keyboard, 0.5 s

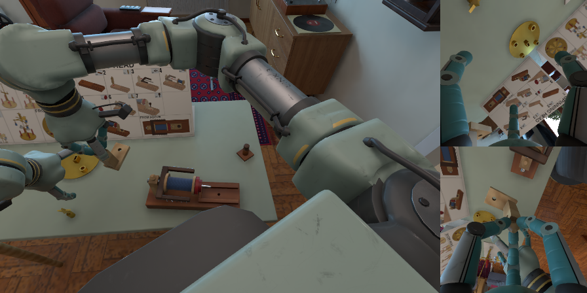R -281 389 291, -10 99 10, -26 7 -96, 13, tips 0 -13 146, 12 7 146, -14 8 146. L -426 486 299, -25 80 55, -95 -31 2, 138, tips 0 77 147, 67 -39 147, -67 -38 146. Base. Head -32 52. Camera 1428, 0 79 61, 100 0 0

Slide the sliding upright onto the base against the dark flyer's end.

R> d126 r18 w13 k1 e32 j3 x13 L> d129 f1 w13 k12 q1 l10 x1
